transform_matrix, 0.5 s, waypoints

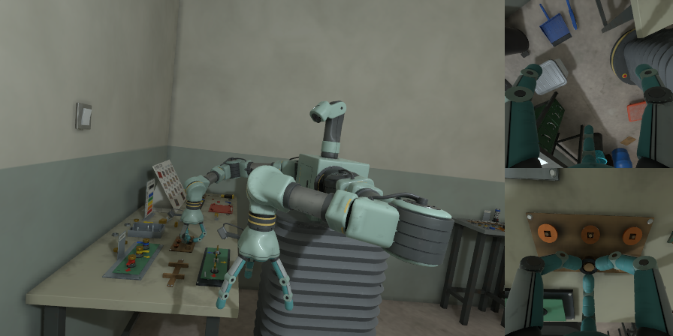R 518 -168 14, 0 0 -100, -48 -88 0, 23, tips 0 -20 132, 17 10 132, -17 9 132. L 302 423 150, 0 0 -100, 7 -100 0, 142, tips 0 82 147, 71 -41 147, -71 -41 147. Base. Camera 380 1004 488, -8 -99 -11, -99 7 11
right matrix: 0.880 -0.476 -0.004 0.518 -0.476 -0.880 -0.003 -0.168 -0.002 0.005 -1.000 0.014; gripper: 0.023; thumb: 0.000 -0.020 0.132; index: 0.017 0.010 0.132; middle: -0.017 0.009 0.132
left matrix: 0.997 0.073 0.001 0.302 0.073 -0.997 -0.003 0.423 0.001 0.003 -1.000 0.150; gripper: 0.142; thumb: 0.000 0.082 0.147; index: 0.071 -0.041 0.147; middle: -0.071 -0.041 0.147
base: 0.000 0.000 0.000

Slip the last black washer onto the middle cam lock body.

right matrix: 0.977 -0.214 -0.003 0.482 -0.214 -0.977 0.003 -0.118 -0.004 -0.002 -1.000 0.076; gripper: 0.008; thumb: 0.000 -0.016 0.131; index: 0.013 0.008 0.130; middle: -0.013 0.007 0.130
left matrix: 0.997 0.073 0.002 0.301 0.073 -0.997 -0.004 0.423 0.001 0.004 -1.000 0.150
